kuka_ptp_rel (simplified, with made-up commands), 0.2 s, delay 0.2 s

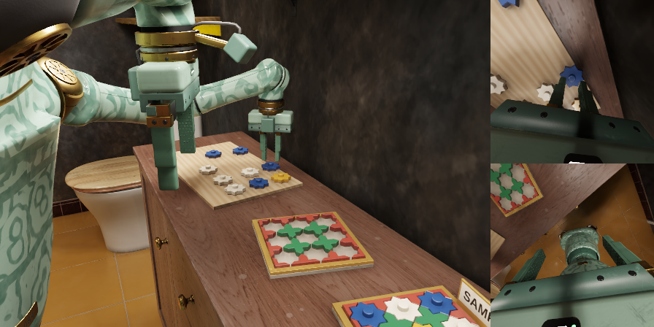R joints 136 13 -89 105 -96 110 -123, 412 3 1000, 0 0 -100, 0 -100 0, 110. L joints 62 61 -24 74 114 -135 -56, 537 550 805, 0 0 -100, 97 -22 0, 25. Torso joints 167. Base. Camera 515 -450 1169, -5 93 -36, 100 4 -3

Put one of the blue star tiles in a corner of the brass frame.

L: PTP_REL {A1 -0.11, A2 0.03, A3 0.05, A4 0.03, A5 -0.04, A6 0.09, A7 -0.07}
